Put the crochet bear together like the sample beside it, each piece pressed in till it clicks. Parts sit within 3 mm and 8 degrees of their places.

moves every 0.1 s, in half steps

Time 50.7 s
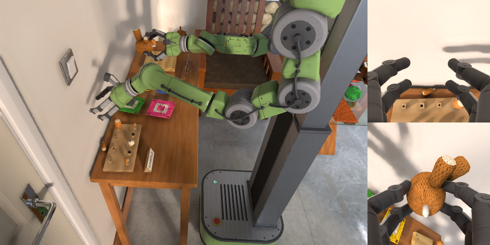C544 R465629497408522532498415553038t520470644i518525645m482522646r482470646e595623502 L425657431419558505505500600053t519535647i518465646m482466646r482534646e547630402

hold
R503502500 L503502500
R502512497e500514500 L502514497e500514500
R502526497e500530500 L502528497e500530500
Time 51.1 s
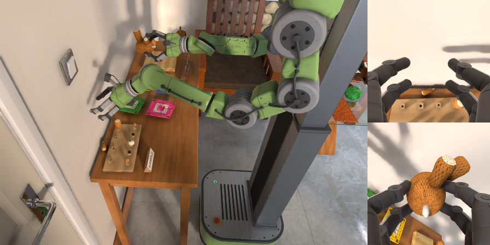C544 R465631498408522532498415553038t520470644i518525645m482522646r482470646e595623502 L425659431419559505506500600053t519535647i518465646m482466646r482534646e547631402

R502538497e500542500 L502540497e500542500
R503548500e500544500 L503546500e500544500
R503552500e500546500 L503552500e501546498
R503546500e500546500 L502548501e500546500
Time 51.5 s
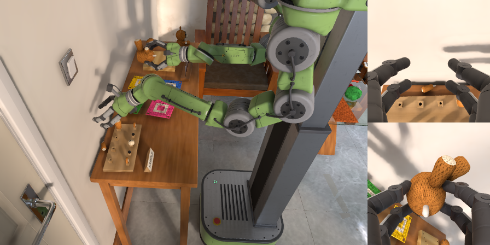C544 R465642497408522532498415553038t520470644i518525645m482522646r482470646e595633502 L425669431419559505506500600053t519535647i518465646m482466646r482534646e548640402

R503544500e500546500 L503544500e500546500
R503542500e500546500 L503542500e500546500
R503542500e500546500 L503542500e500546500
R503544500e500546500 L501542498e500546500
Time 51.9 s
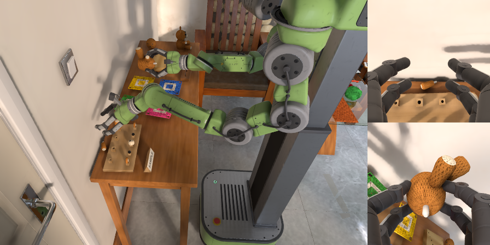C544 R465651497408522532498415553038t520470644i518525645m482522646r482470646e595642502 L425679431419558505506500600053t519535647i518465646m482466646r482534646e548650402

R503546500e500546500 L501544498e500546500
R503544500e500546500 L501544498e500546500
R501542498e500546500 L503544500e500546500
R501542498e500546500 L503542500e500546500
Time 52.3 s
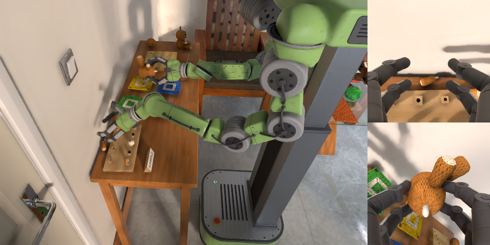C544 R465661497408522532498415553038t520470644i518525645m482522646r482470646e595652502 L425688431419559505505500600053t519535647i518465646m482466646r482534646e548659402

R503540500e500544500 L503540500e500544500
R503530500e500540500 L503530500e499540502
R503518500e500528500 L503518500e499528502
hold
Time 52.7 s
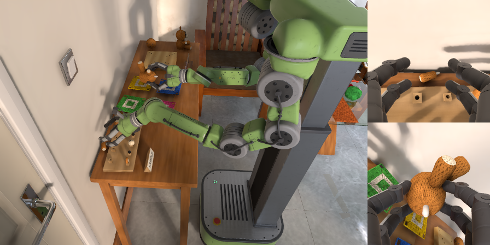C544 R465667498408522532498415553038t520470644i518525645m482522646r482470646e595660502 L425694431419558505505500600053t519535647i518465646m482466646r482534646e548667402

hold
hold
hold
hold
L498506499
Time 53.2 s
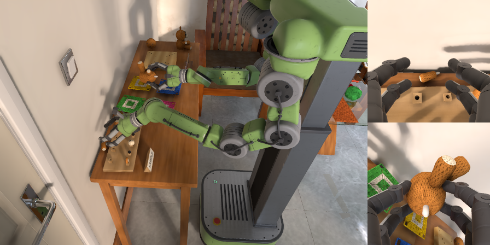C544 R465667497408522532498415553038t520470644i518525645m482522646r482470646e595660502 L425694431419558505505500600053t519535647i518465646m482466646r482534646e547668402

L493514500
L486526499500500497500
L478534499499500494500
L476542500499500494500
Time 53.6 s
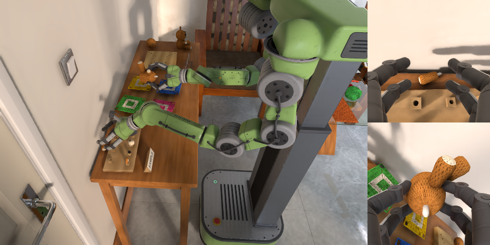C544 R465667497408522532498415553038t520470644i518525645m482522646r482470646e595660502 L421700431421561504506500600053t519535647i518465646m482466646r482534646e544668403

L476544500501502496500
Rt498545477m500447454 L481538499
L485526497500500497500
L488518499
